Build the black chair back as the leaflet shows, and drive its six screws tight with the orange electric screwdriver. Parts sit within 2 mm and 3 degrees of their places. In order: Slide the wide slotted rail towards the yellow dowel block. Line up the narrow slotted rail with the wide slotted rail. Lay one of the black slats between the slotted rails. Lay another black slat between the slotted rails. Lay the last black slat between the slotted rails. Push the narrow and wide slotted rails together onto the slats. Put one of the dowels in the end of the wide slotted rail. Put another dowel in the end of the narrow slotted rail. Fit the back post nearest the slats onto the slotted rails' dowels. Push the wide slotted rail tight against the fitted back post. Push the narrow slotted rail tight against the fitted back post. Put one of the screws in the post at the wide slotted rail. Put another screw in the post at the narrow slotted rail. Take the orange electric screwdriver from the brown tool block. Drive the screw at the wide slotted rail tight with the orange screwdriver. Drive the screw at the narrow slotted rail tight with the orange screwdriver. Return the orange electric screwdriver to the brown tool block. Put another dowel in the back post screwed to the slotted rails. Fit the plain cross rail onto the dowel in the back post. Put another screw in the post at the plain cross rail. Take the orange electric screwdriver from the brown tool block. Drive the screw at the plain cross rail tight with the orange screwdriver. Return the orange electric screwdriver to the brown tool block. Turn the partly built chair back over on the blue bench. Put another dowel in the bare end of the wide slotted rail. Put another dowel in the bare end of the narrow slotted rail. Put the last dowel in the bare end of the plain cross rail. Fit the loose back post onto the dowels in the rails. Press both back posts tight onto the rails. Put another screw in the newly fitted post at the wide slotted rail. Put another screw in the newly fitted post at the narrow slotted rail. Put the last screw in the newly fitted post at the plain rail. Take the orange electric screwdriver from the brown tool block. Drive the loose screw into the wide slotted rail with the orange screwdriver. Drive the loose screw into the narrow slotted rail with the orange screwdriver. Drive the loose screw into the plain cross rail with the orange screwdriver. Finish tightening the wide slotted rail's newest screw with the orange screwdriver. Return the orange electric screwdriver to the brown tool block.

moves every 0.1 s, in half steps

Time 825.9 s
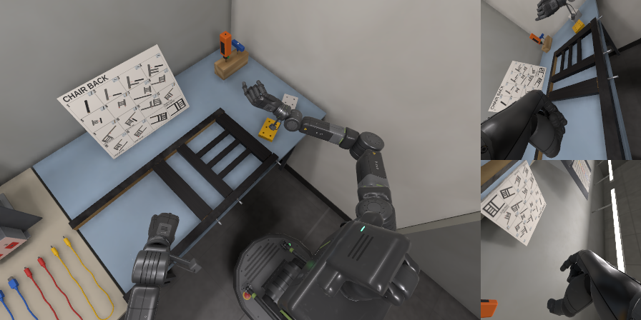C565 R527671417456476587421464451040t515509624i515584626m506543574r490540566l479539559e640689359 L458694280475597504483500402000t521456580i517452625m506456575r490459566l478461560e460657177

hold
L501498497
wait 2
R502498499
R504498505500502494500e505486502
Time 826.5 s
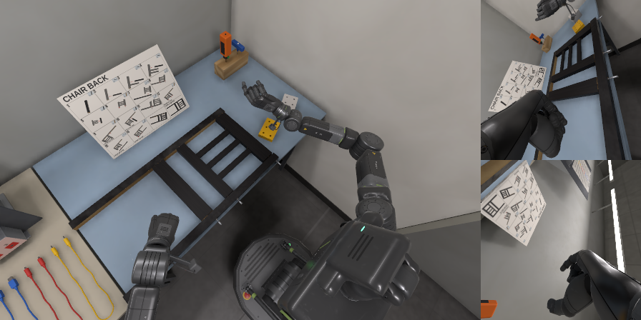C565 R526671417456476587421464451040t515509624i515584626m506543574r490540566l479539559e640689359 L458694280475597504483500402000t521456580i517452625m506456575r490459566l478461560e460657177

R510500513498504484500e510474504
R516500519498504473500e519466503
R524502523497502465500e525458503
R533502519496498458500e532450500
